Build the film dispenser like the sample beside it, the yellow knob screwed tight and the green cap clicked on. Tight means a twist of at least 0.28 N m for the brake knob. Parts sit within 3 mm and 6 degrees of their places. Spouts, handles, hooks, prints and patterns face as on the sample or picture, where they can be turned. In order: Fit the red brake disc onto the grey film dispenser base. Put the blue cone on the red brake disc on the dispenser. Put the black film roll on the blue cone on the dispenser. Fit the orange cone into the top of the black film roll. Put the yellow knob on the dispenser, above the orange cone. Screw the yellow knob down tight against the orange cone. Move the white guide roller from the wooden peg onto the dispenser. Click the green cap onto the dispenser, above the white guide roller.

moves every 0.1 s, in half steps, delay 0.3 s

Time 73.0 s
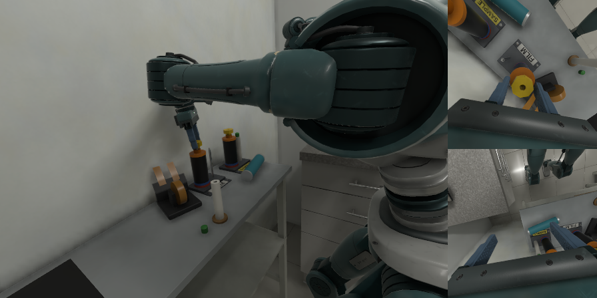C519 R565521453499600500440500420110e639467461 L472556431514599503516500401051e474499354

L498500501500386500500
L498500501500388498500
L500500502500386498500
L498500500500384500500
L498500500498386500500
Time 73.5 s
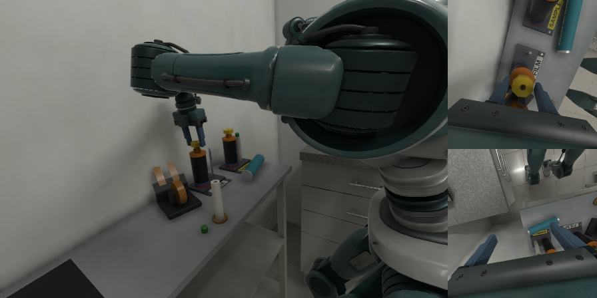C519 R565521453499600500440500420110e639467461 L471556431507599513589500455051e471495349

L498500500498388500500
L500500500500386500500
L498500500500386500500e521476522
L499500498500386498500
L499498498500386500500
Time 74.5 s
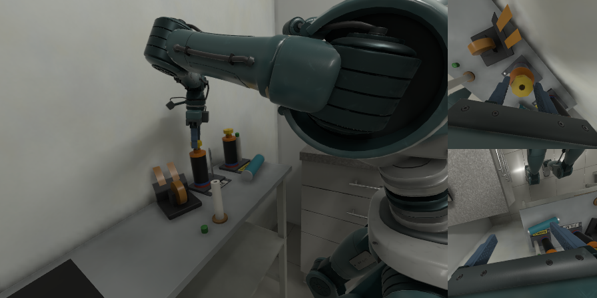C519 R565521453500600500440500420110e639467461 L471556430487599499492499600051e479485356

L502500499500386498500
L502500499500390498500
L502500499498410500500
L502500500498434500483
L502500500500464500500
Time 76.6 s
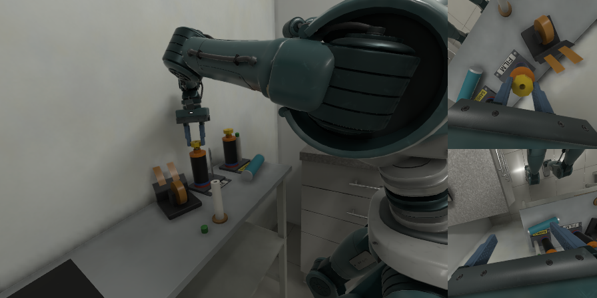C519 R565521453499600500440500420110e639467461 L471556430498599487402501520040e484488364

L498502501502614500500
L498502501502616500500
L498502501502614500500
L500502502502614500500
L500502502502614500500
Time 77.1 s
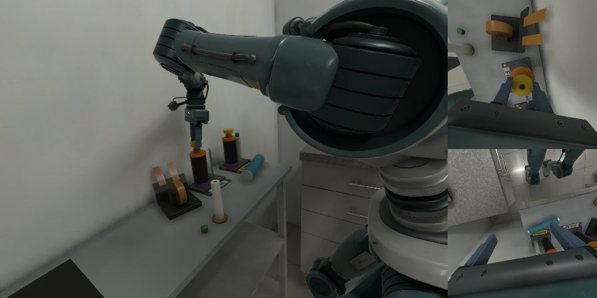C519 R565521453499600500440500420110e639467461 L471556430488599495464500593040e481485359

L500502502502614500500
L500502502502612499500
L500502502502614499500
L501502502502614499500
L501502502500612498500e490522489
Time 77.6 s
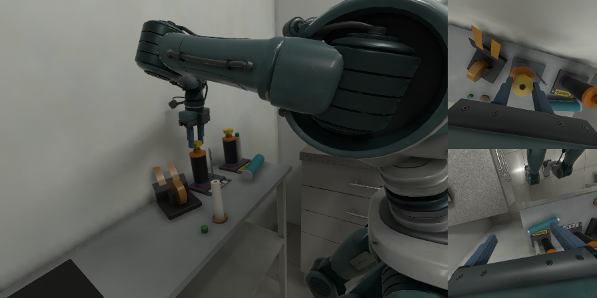C519 R565521453499600500440500420110e639467461 L471556431491599510572500570040e474489350

L501502502500614498500
L501502502500616498500
L502502500500614498500
L502502500500612498500
L502502500500614500500
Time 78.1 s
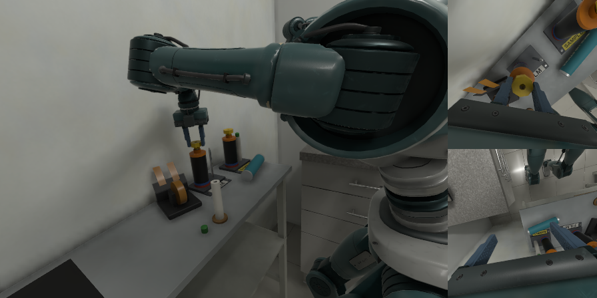C519 R565521453499600500440500420110e639467461 L471556431504599513596500472040e471495349

L502502500500614500500
L502502499500614500500
L500502498500614500500
L500502498500614500500
L500502498500614500500
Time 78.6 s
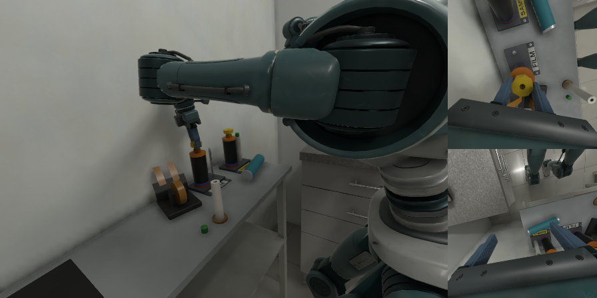C519 R565521453499600500440500420110e639467461 L471556431513599505533500406040e473499353

L500502498500614500500
L500502498500610500500
L500502498500596500500
L500502498500574500500
L500502498500546500500
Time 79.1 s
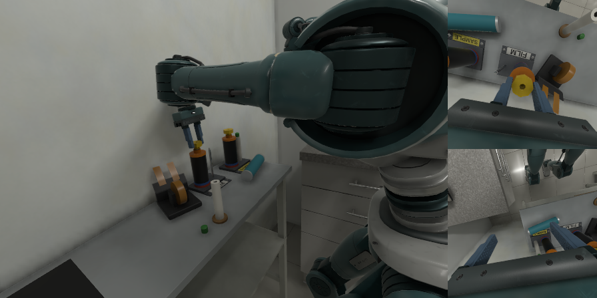C519 R565521453500600500440500420110e639467461 L471556430511599492435501424040e478501361

L500502498500524500510
hold
hold
hold
hold
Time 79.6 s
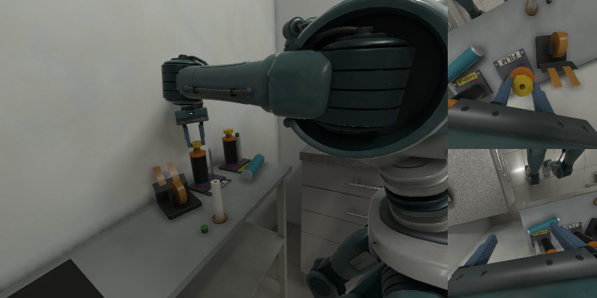C519 R565521453500600500440500420110e639467461 L471556430504599487404501474044e480501363

hold
L500500500500476500500
L500500500500448500500e498492500
L500500502500420500500
L501498502500398500500
L501500502500388500500
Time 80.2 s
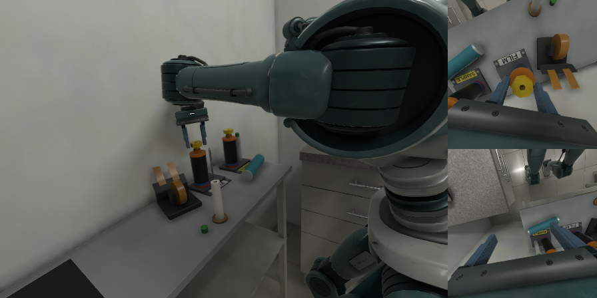C519 R565521453499600500440500420110e639467461 L471556430507599488410501457050e480500362

L501500502500386500500
L500500502500386500500
L500500502500384500500
L500500502500384500500
L500500502500384498500
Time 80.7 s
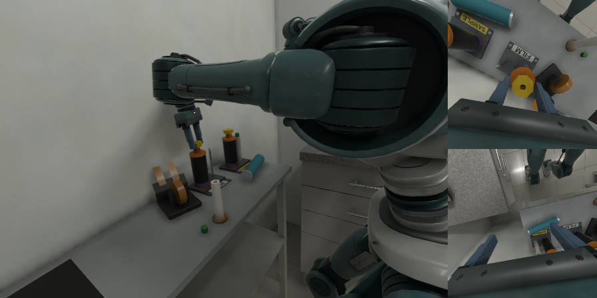C519 R565521453499600500440500420110e639467461 L472556431514599497478500402050e477500358

L500498502500386498500
L498498501500386500500e491476477
L498500501500386500500
L500500500500384500500
L498500500500386498500
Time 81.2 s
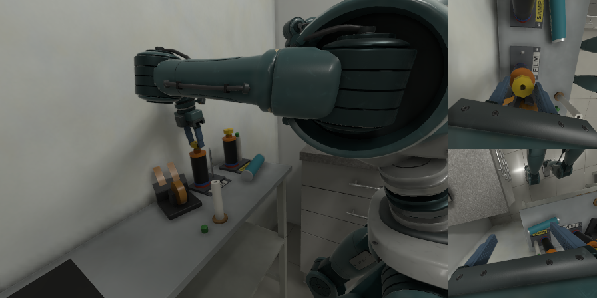C519 R565521453500600500440500420110e639467461 L471556431508599512581500442050e472496349

L498500500500384498500
L498500500500384500500
L500500500500386500500e518472519
L498500500500386500500
L498500500500384500500
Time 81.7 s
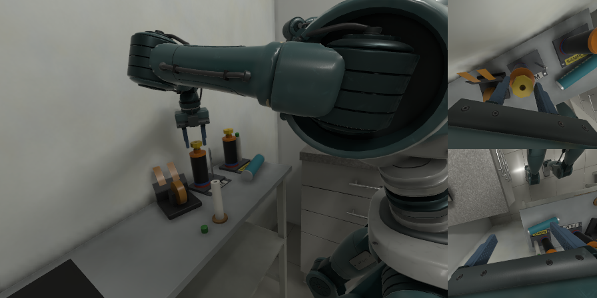C519 R565521453500600500440500420110e639467461 L471556431496599514594499534050e472491348

L499500498500384500500
L500500498500386500500
L500500498500384498500
L500500498500384498500
L500500498500384500500
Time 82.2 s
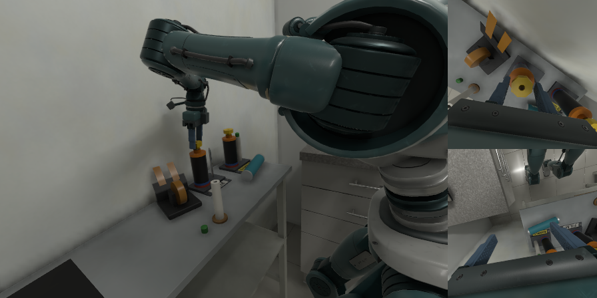C519 R565521453500600500440500420110e639467461 L471556431486599501506500600050e478486356

L502500499500384500500
L502500499500386500500
L500500498500390500500e516504518
L500500498500408500500
L502500500500434500484
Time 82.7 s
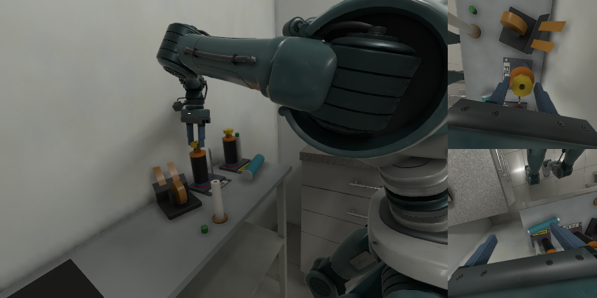C519 R565521453500600500440500420110e639467461 L471556430493599489415500553050e483487363

L502502500500466500500
L500500500500488500500
hold
hold
L500500500500500500492
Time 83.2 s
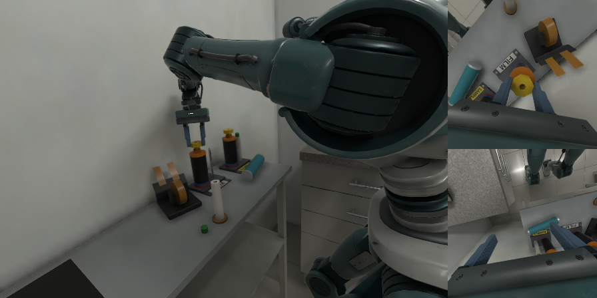C519 R565521453500600500440500420110e639467461 L471556430500599487400500504041e485488365

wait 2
L500500500500524500500
L498500500500552500500
L498502500500580500500
L498502500500600500500
L498502500500610500500
L498502501500612500500
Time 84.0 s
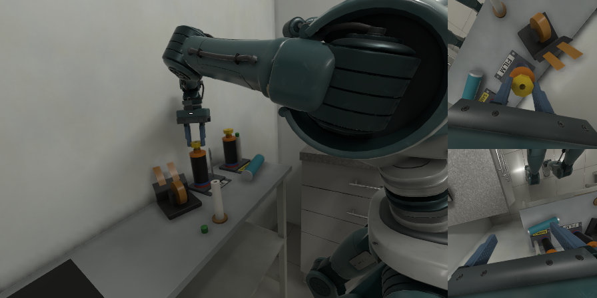C519 R565521453499600500440500420110e639467461 L471556430495599488407500538041e484487364

L498502501500614500500
L498502501500614500500
L498502501500614502500
L497502503500612502500
L499502504500612500500
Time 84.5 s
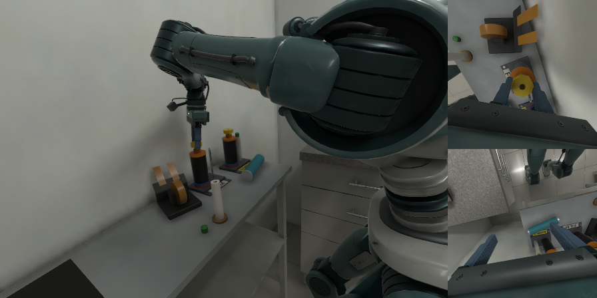C519 R565521453499600500440500420110e639467461 L471556430487599497476500597041e480486359

L499502504500614500500e480510472
L499502504502612500500
L499502504502614500500
L501502504501614502500
L501502504502614500500
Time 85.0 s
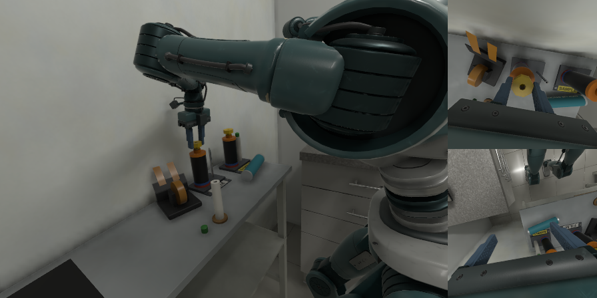C519 R565521453499600500440500420110e639467461 L471556431493599511579499561041e474489350

L501502502502614500500
L501502502502612500500
L501502502502612500500
L501502502502614500500
L502502500502614500500
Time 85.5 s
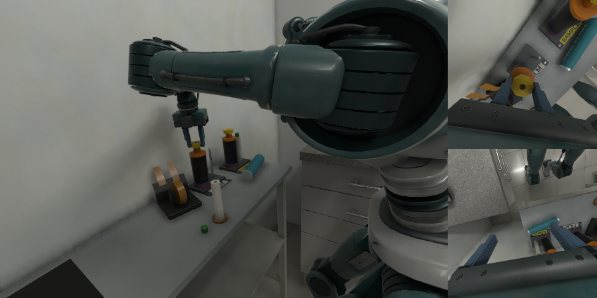C519 R565521453499600500440500420110e639467461 L471556431505599513596499471041e471494348

L502502500502614500500
L502502500502614500500
L502502500502614500500
L502502500502614500500
L500502498502614500500
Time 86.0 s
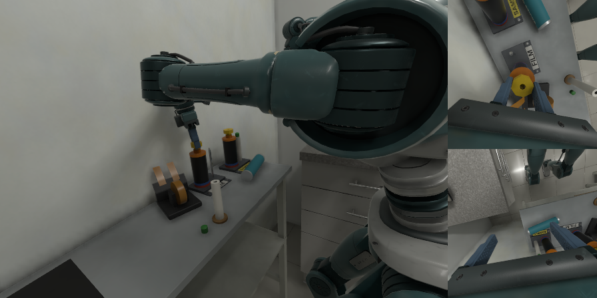C519 R565521453500600500440500420110e639467461 L471556430514599502512500401041e474500355

L500502498502614500500
L500502498500612500500e516496518
L500502500500594500500
L500502500500574500500
L500502500500546500500
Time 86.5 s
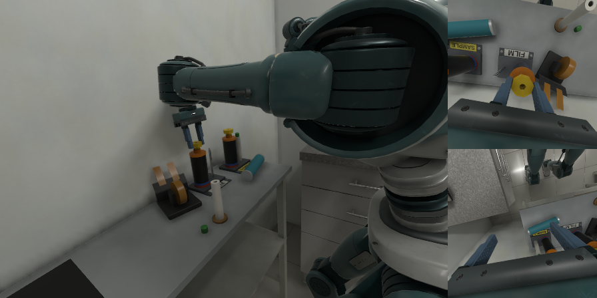C519 R565521453500600500440500420110e639467461 L471556430510599490426500432041e479501361

L500502498500522500510
L500502498500510500509
hold
hold
hold
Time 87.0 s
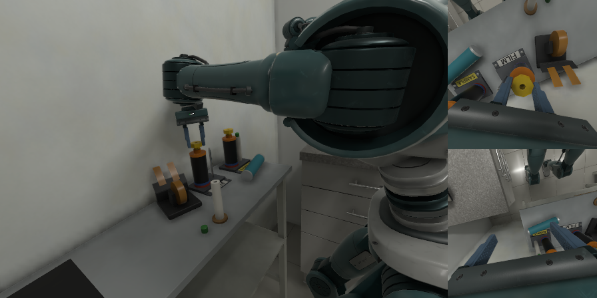C519 R565521453500600500440500420110e639467461 L471557430504599487403500475050e480500363

hold
L500498502500476500500
L500498502500448500500
L502500500500418498500
L502500500502396499500
L500500500500388500500
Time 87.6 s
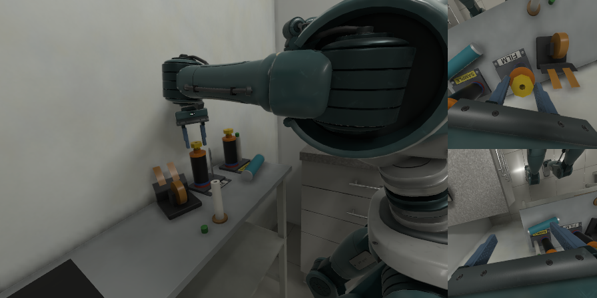C519 R565521453499600500440500420110e639467461 L471556430506599487409500458050e480501363

L501498502500386500500
L501500502500384500500e480490474
L500498502500384500500
L500498502500384498500
L500500502500386498500
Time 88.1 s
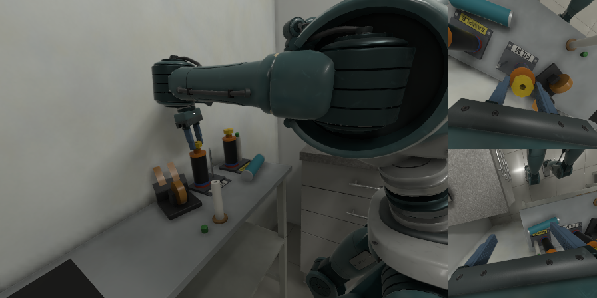C519 R565521453499600500440500420110e639467461 L472556431514599497477501403050e477501358

L500500502500386500500
L498500501500384500500
L498500501500384498500e494476482
L498500501500384498500
L498500500500384500500
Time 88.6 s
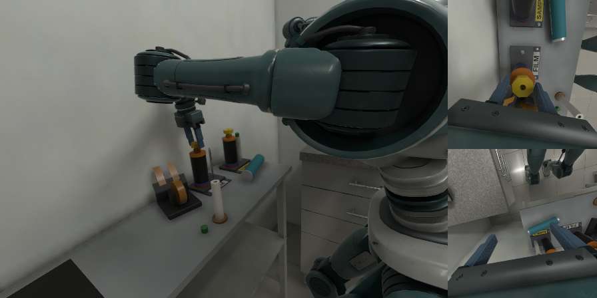C519 R565521453499600500440500420110e639467461 L471556431508599512581500441050e471497349

L498500500500384500500
L500500500500384500500
L500500500500386498500
L498500500500386498500e519478521
L497498497500384500500
